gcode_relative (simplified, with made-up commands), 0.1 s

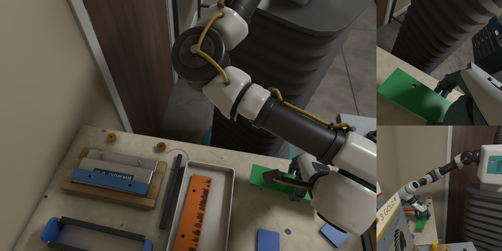R 270 -416 60, 0 0 -100, -41 91 0, 48, tips 15 15 124, 24 77 125, 7 78 124, -10 40 58, -21 40 53. Base. Camera 238 -734 610, -40 40 -82, 72 69 -2

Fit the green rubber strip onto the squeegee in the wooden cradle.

G91 G1 X14.3 Y-2.7 Z2.0 A0.0 B0.0 C-5.3 S33.2
